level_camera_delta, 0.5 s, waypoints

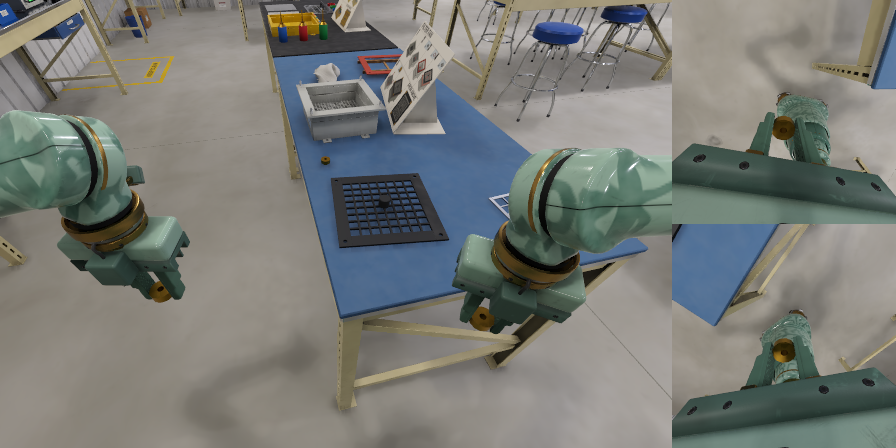R 192 365 181, 1 100 1, 91 0 -41, 27. L -239 356 219, 0 100 0, 100 0 -1, 27. Base. Head 0 46. Camera 551, 0 72 69, 100 0 0

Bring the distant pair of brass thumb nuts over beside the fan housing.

R499500500500500500473 L499500500500499500473 B515610341
